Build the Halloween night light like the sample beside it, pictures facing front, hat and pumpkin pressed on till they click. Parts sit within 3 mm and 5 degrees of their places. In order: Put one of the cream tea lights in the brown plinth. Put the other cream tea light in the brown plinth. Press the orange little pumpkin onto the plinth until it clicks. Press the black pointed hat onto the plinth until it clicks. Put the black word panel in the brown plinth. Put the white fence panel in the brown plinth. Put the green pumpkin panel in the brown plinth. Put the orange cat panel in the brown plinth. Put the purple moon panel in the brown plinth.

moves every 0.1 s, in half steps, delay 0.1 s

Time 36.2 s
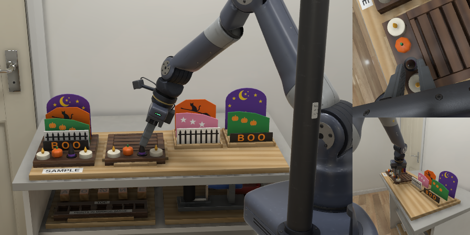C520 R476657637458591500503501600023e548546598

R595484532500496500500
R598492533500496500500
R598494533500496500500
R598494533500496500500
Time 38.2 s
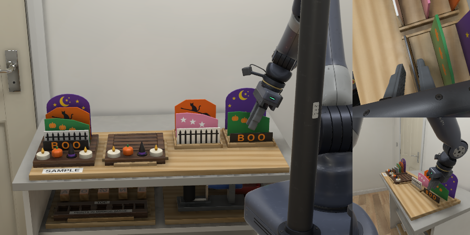C520 R552656664457590496492500600023e584541610

hold
R499500498
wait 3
R503516498500500503500
R506534498
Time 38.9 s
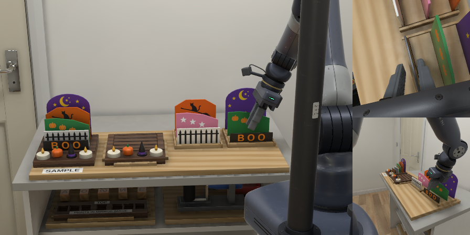C520 R552656664457590496492500600023e584541610

R507540500500502503500
R506534498
R503522498
R502512499
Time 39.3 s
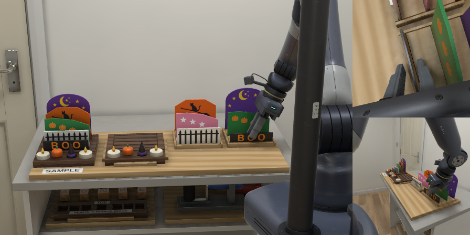C520 R553664664456590496493501600023e584544615

R502504499
hold
hold
R500500500500500500477
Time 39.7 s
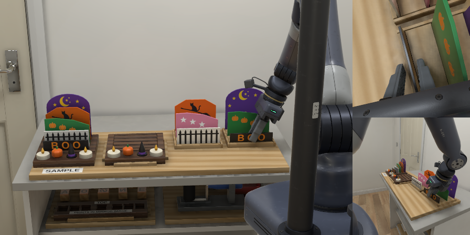C520 R553666664456590497493501600023e584545616

hold
hold
R500498497
hold
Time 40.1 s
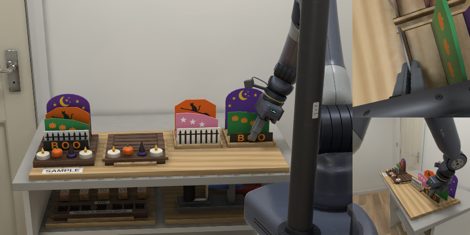C520 R553666664456590496493501600004e584545617

hold
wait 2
R502480499
R496460495
R477448482
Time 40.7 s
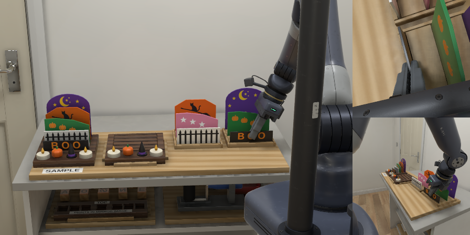C520 R553663664456590496493501600003e584545616

R452448465
R429464450
R413484442
R406498442
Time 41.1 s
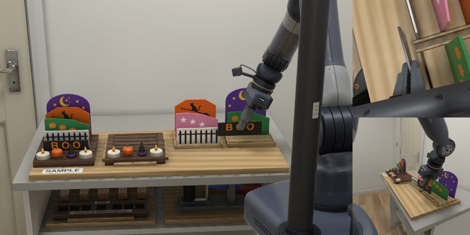C520 R541654655456590496493501600003e581539605

R402500447
R400500454
R396502462
R394502473
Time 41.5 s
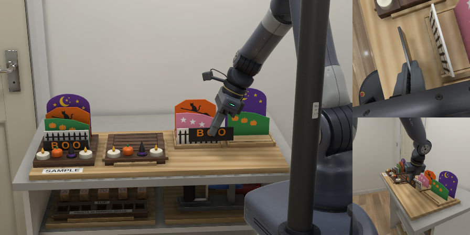C520 R519655644456590496493501600003e572537599

R391500483501500502500
R389500494
R388502502
R389502511
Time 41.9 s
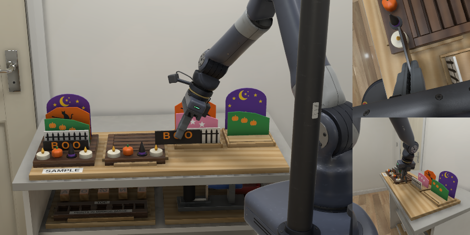C520 R495655641456590496493501600003e560541599

R391502517
R404502518
R421504518
R448512513
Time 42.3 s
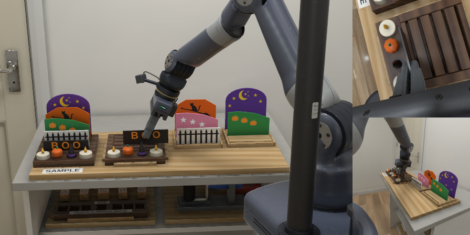C520 R473656644456590496493501600003e548548603

R473516507
R492510503
R500502500
hold
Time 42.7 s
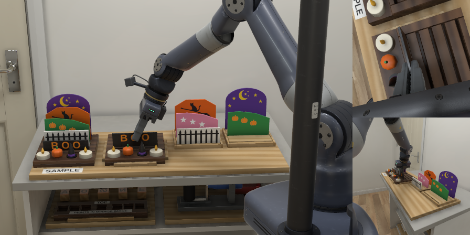C520 R467659645456590496493501600003e542553605

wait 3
R503496500
hold
hold
R504498499
hold
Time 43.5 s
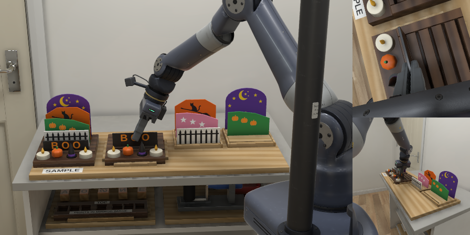C520 R467659646456590496493501600003e542553605

hold
R502500499
R502504499499500498500
R503508498
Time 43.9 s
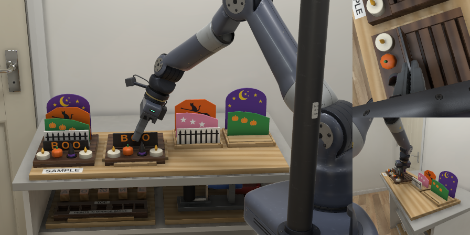C520 R467659645456590496493501600003e542553605

R503510498
R502510499
R502512499
R504512499
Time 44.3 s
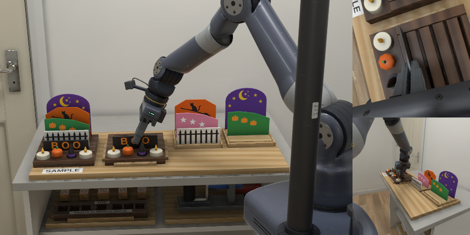C520 R467662645457590496493501600003e541554606

R504510499
hold
R503502498
R502502499
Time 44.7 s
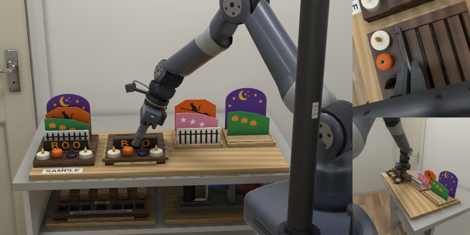C520 R467663645456590496493501600003e541555606

hold
R502502499502500499510
R502502499502500499505
R502498499
R503484500
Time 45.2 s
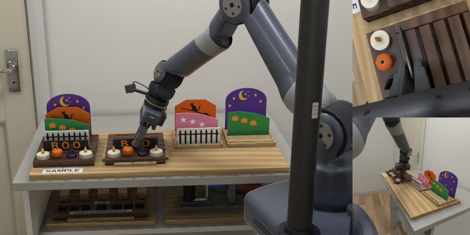C520 R467664645457590496493501600012e540555606

R503470500
R503462500
R506458501500500500517
R515454504
